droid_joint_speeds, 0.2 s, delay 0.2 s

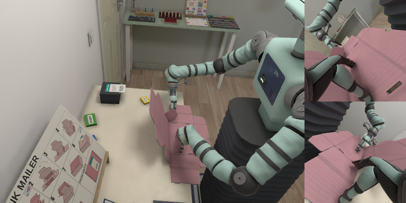R joints 22 36 -21 83 107 -95 -42, 411 -216 35, -6 5 -100, 4 100 5, 81, tips 13 -10 103, 18 87 105, 3 89 106. L joints 36 31 -60 92 78 -56 -22, 380 15 13, 7 -3 -100, -5 100 -4, 81, tips 13 11 103, 18 -89 104, 4 -89 105. Torso joints 334. Base. Camera 540 779 907, 0 -77 -64, -100 -4 6

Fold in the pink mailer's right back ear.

[-0.06, -0.33, -0.04, 0.13, -0.59, 0.28, -0.10, 0.00, 0.000, 0.000, 0.000, 0.000, 0.000, 0.000, 0.000, 0.000, 0.000, 0.00, -0.01, 0.00, -0.02, 0.00, 0.00, -0.01, 0.00, 0.000, 0.000, 0.000, 0.000, 0.000, 0.000, -0.005, -0.005, 0.000, 0.002, 0.000, 0.000, 0.00]
